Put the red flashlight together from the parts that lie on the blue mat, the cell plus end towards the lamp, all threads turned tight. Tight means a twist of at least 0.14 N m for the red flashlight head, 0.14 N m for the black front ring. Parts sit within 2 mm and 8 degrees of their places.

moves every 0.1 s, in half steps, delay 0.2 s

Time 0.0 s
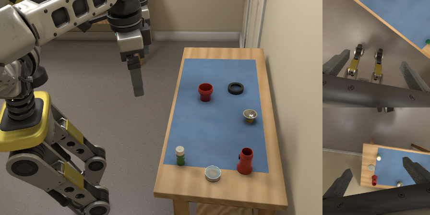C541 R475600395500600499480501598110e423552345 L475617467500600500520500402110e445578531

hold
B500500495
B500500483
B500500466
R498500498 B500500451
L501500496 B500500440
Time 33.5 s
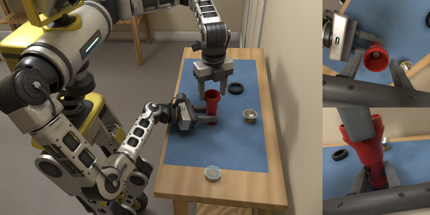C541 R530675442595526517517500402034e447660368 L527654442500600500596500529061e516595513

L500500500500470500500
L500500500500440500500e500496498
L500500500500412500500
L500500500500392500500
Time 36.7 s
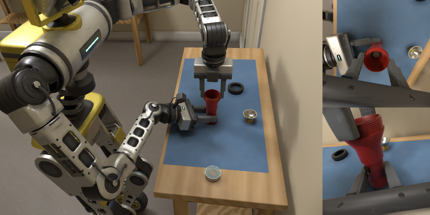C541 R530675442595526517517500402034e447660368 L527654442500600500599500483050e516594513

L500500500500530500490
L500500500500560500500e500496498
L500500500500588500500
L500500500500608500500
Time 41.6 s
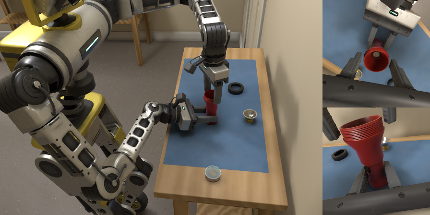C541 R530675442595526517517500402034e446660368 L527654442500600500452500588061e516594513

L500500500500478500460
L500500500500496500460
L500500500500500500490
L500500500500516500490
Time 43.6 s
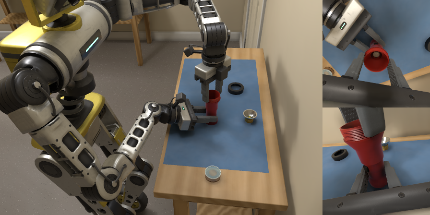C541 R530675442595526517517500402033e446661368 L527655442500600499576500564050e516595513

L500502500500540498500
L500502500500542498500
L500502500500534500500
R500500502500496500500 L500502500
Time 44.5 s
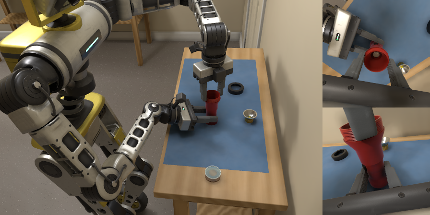C541 R530675442595526517517500402034e446661368 L527655442500600500592500539050e516595513

hold
hold
L502486500
R500500498500502500500 L504466501500498500500
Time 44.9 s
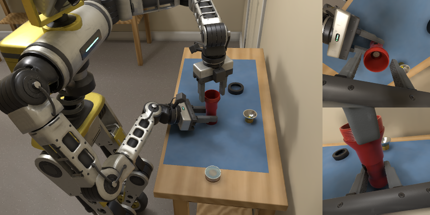C541 R530675443595526518519500402034e446660368 L527655442500600500592500538063e516595513

L518456499500476500500e501476494
Re504502501 L541464497500444500500e502476488
L556478494500420500503e503482482
L560494495500410500500
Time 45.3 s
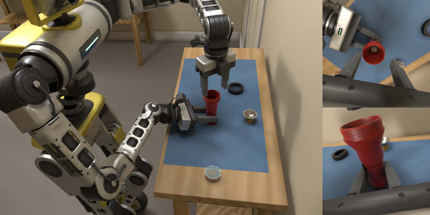C541 R530675442595526517518500402034e446660368 L531647442500600500583500556063e516591512

L558502496500410498500
L554510496502410500500
L554516496500410500500
L552522495500410498500e504504478
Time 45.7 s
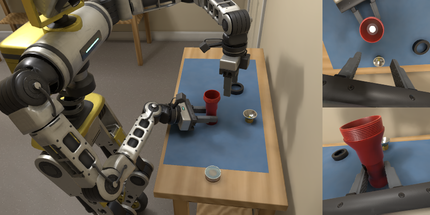C541 R530675442595526517518500402034e447661368 L544647440500600500529500596066e517591507

L549532497500408498500
L545542496500410500500
L539556497500426500500
L529566497500452498500
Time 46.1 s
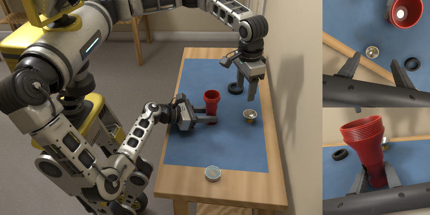C541 R530675442595526517518500402034e446661368 L553653440500600500470500595066e518592503

L516560499500476498500
L508542501
L502522500
hold
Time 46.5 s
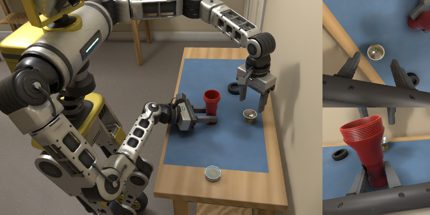C541 R530675442595526517518500402034e446661368 L559665439500600500441500581066e519600498

hold
hold
hold
L500514498
L500526498
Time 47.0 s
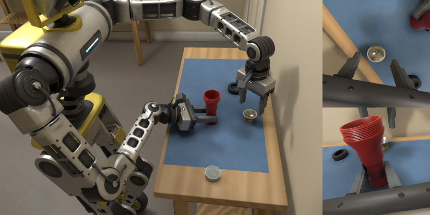C541 R530675442595526517518500402034e446661368 L559667439500600500442500581066e519601498

L500530500500502500500e498508498
L500528500
L498518500
L498510500
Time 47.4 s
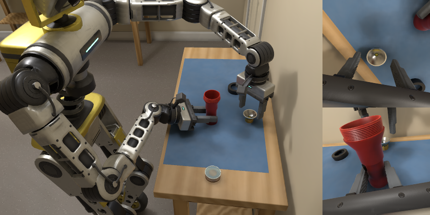C541 R530675442595526517518500402034e446661368 L559672439500600500442500582066e519603497

hold
hold
hold
L500500500500500500460
L500500500500500500460
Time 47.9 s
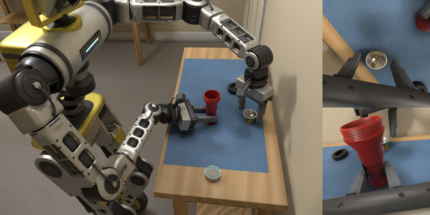C541 R530675442595526517518500402034e446661368 L559674439500600500442500582066e518604497

L500500500500500500460
L500500500500500500490
L500488500500500500490
L500466500500500500490
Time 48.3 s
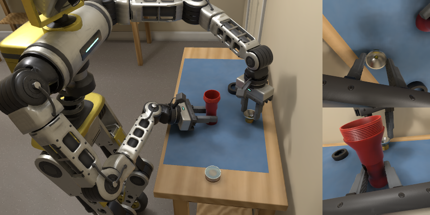C541 R530675442595526517518500402034e446661368 L559674439500600500442500582044e518604497

L494438501
L486414501
Re502500500 L469402502e497448526
L451404503e494446533
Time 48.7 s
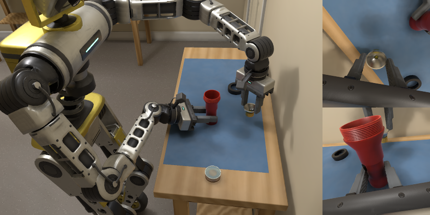C541 R530675442595526517518500402034e446661368 L558665439500600500442500582044e519601498

L430420506e491458539
L413438509e488466543
L401464508
L397488508
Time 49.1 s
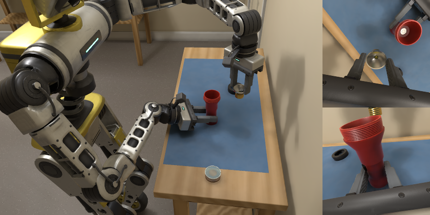C541 R530675442595526517518500402034e447661368 L543644440501600500442501582044e517589508

L420514506
L461536503
L490542500
L498528500
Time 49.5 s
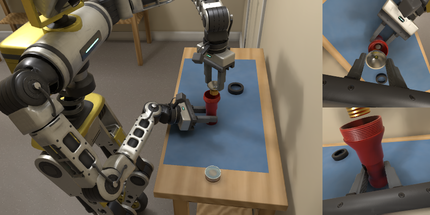C541 R530675442595526517518500402034e447661368 L527645442501600500442500582044e516588513

L500512500
hold
L500502500
hold
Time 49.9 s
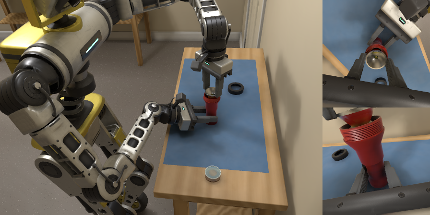C541 R530675442595526517518500402034e447661368 L527650442500600500442500582044e516591513

L500500500
L500502500
L500510500
L500512500
L500508500498500500500
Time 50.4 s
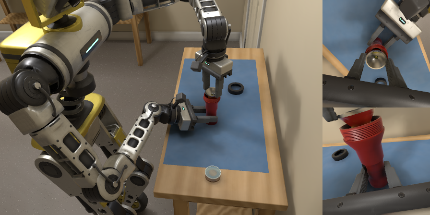C541 R530675442595526517518500402034e447661368 L527650442500600500442500582044e516591513

L500504500498500500510
hold
hold
hold
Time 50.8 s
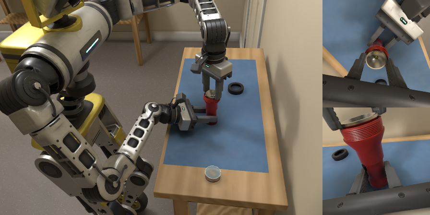C541 R530675442595526517518500402034e447661368 L527652442500600499442501582051e516592513

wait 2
L498484489500490500500
L495470473500478500500
L493476438500452500500e513478437
L493492407500428500511
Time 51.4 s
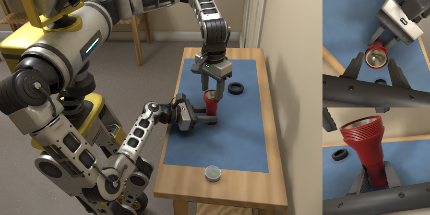C541 R530675442595526517518500402034e447661368 L527651441500600499440501580054e516592513

L490504397502414500500
L489508403500408500500
L490510409498406500500
L492514411498406500500e493504415
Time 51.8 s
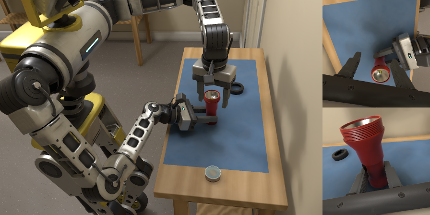C541 R530675442595526517518500402034e447661368 L525648424500600500410500543065e519589495

L491520413500406500500e487506414
L491526415500406500500e482510411
L491540415500406500500e475520412
L492552419498410500500
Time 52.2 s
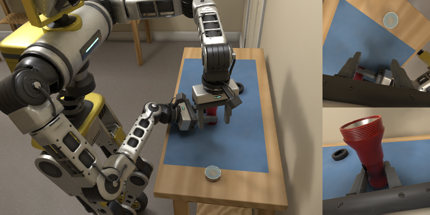C541 R530675442595526517518500402034e447660368 L523651404500600500403500474065e517591476

L493566438498420500500
L495570458498434500500
L500556480500458498500
L499534492500478498500
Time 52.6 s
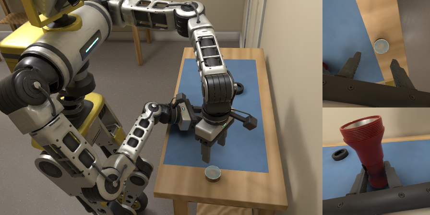C541 R530675442595526517518500402034e447660368 L521664386499600500445500417065e510599456

L500516498498490500500
hold
hold
hold
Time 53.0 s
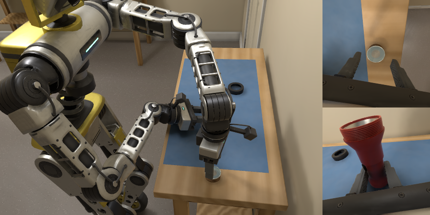C541 R530675442595526517518500402034e447660368 L521671384500600500459500409065e509602455

L500512502
L498524502502502500500
L498530502
L498526500
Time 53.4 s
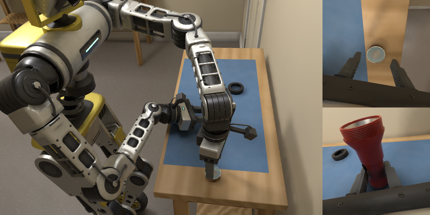C541 R530675442595526517518500402034e447660368 L521671385500600499459499409065e509603455

L500518500
L500510500
hold
hold
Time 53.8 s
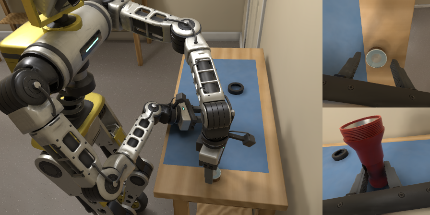C541 R530675442595526517518500402034e447660368 L520677385500600500458500409065e508606454

hold
hold
L500500500500500500460
L500500500500500500460
L500500500500500500460
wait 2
L500500500500500500460
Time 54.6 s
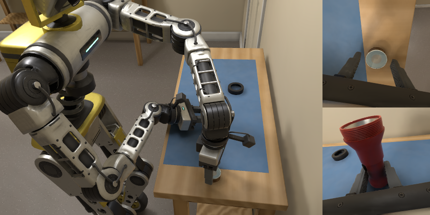C541 R530675442595526517518500402034e447660368 L520677385500600500458500409057e508606454

L500496500500500500490
L500476502500500500490e505478505
L501452506500500500490
L504428523
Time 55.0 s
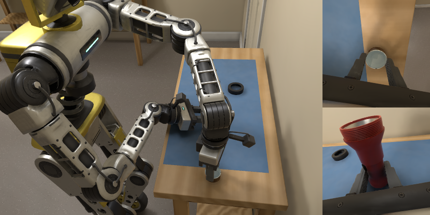C541 R530675442595526517518500402034e447660368 L520677385500600500458500409043e508606454

L505416542
L507420564
L508432581e529450587
L511448596
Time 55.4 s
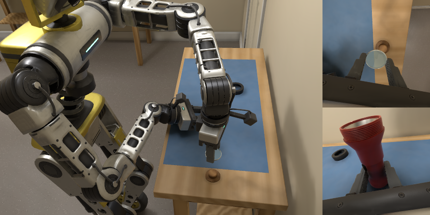C541 R530675442595526517518500402034e447660368 L521661391500600500458500409043e512597460

L512464604
L511476606
L511482608
L513488610e495486605
